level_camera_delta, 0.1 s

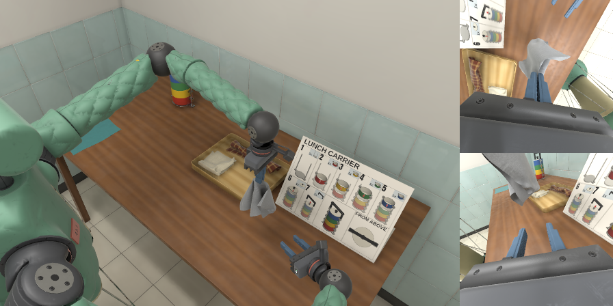R 187 1002 662, -47 27 84, 87 0 49, 40. L 90 836 790, 0 100 0, -63 0 -78, 2. Base. Camera 1931, 0 68 74, 100 1 0

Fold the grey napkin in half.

R493495504507503502497 L499493500500494500502 B500500500
